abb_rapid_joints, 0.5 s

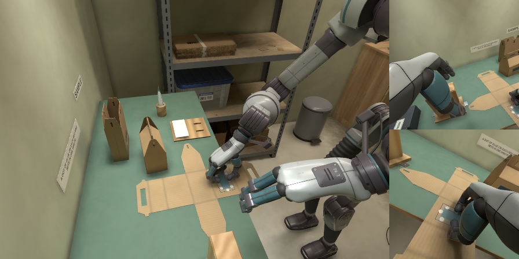R joints 47 18 -49 104 10 -76 55, 670 63 1, 0 18 -98, 100 3 1, 11, tips 24 36 133, 26 81 135, 9 54 93. L joints 37 59 -8 120 56 -63 40, 678 341 282, 21 -33 -92, -98 -4 -21, 90, tips 21 -3 153, 30 -113 155, 6 -113 154. Torso joints 504. Base. Camera 895 598 697, -16 -77 -62, -98 21 0
T_ROB_R: MoveAbsJ [47.4,18.5,-49.2,103.9,10.4,-76.4,54.6], vmax, fine, tool0;
T_ROB_R: g_MoveTo 11.2;
T_ROB_R: Set_thumb [24.1,36.0,133.1];
T_ROB_R: Set_index [26.0,81.0,135.4];
T_ROB_R: Set_middle [8.6,54.3,93.3];
T_ROB_L: MoveAbsJ [37.1,59.5,-7.6,120.1,56.2,-63.1,39.6], vmax, fine, tool0;
T_ROB_L: g_MoveTo 90.1;
T_ROB_L: Set_thumb [21.2,-2.9,153.4];
T_ROB_L: Set_index [29.7,-113.4,154.8];
T_ROB_L: Set_middle [6.3,-113.3,154.4];
Set_torso [503.7];
Set_base [0.0,0.0,0.0];

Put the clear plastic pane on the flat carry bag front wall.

T_ROB_R: MoveAbsJ [48.3,19.8,-47.5,106.3,12.3,-78.5,53.4], vmax, fine, tool0;
T_ROB_R: g_MoveTo 13.9;
T_ROB_R: Set_thumb [24.0,34.1,135.2];
T_ROB_R: Set_index [25.7,82.7,135.3];
T_ROB_R: Set_middle [8.4,54.4,93.7];
T_ROB_L: MoveAbsJ [37.1,59.5,-7.5,120.3,56.1,-63.2,39.8], vmax, fine, tool0;
T_ROB_L: g_MoveTo 89.8;
T_ROB_L: Set_thumb [21.4,-2.9,153.4];
T_ROB_L: Set_index [29.7,-113.6,154.8];
T_ROB_L: Set_middle [6.3,-113.1,154.4];
Set_base [0.1,-0.1,0.0];
